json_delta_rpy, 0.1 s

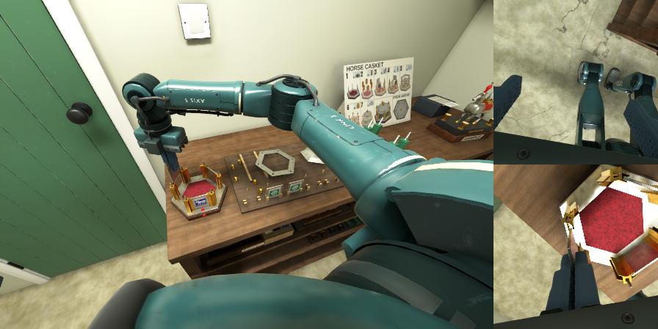R 527 -39 130, 0 0 -100, -65 -76 0, 2. L 304 263 233, 1 0 -100, 0 -100 0, 110. Base. Head -29 43. Camera 101 -41 485, 63 -36 -69, -49 -87 0

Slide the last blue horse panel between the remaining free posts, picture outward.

{"right": {"position": {"x": -0.3, "y": 0.2, "z": -2.1}, "grip": 0.00}}
